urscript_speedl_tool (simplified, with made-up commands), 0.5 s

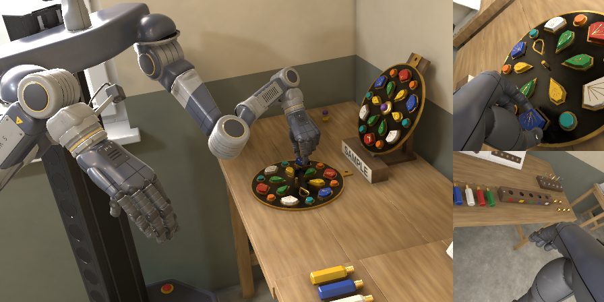R -186 439 633, 0 100 0, 85 0 -53, 96, tips 15 -12 123, 21 106 124, 4 106 125, -13 107 122, -28 104 102. L 136 726 1271, 0 100 0, -34 0 94, 14, tips 15 -27 124, 15 -67 125, 7 -45 63, -10 -43 56, -22 -42 51. Base. Camera 752, -6 47 88, 99 12 0

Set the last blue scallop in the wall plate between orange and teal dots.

right: speedl(in_tool([0.000, 0.000, 0.000, 0.00, 0.00, 0.00]), a=5)
right: rq_move(0)
right: set_thumb([0.000, 0.000, 0.000])
right: set_index([0.000, 0.000, 0.000])
right: set_middle([0.000, 0.000, 0.000])
right: set_ring([0.000, 0.000, 0.000])
right: set_little([0.000, 0.000, 0.000])
left: speedl(in_tool([-0.001, 0.000, 0.009, 0.00, 0.00, 0.00]), a=5)
left: rq_move(205)
left: set_thumb([-0.002, 0.040, 0.009])
left: set_index([-0.005, -0.039, 0.009])
left: set_middle([0.000, 0.000, 0.000])
left: set_ring([0.000, 0.000, 0.000])
left: set_little([0.000, 0.000, 0.000])
set_base([0.000, 0.000, 0.000])
